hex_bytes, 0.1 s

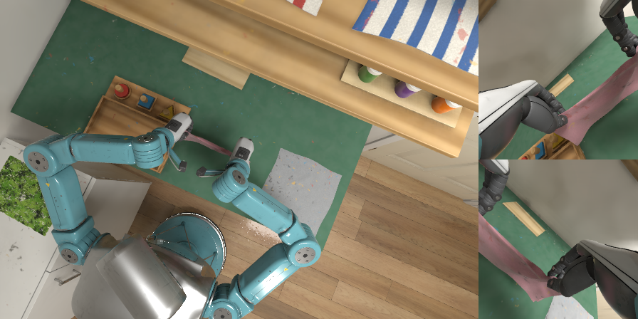R 10 877 115, 0 100 0, 41 0 91, 0, tips 15 32 124, 24 45 124, 4 48 124. L -165 876 185, 0 100 0, -41 0 -91, 0, tips 16 -40 123, 21 -55 125, 4 -54 125. Base. Camera 1932, 0 99 11, 100 0 0

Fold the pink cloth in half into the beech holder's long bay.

800800800800800800FFF800800800800800800800800800800800800800800800FFF8008008008008008008008008007A581588C
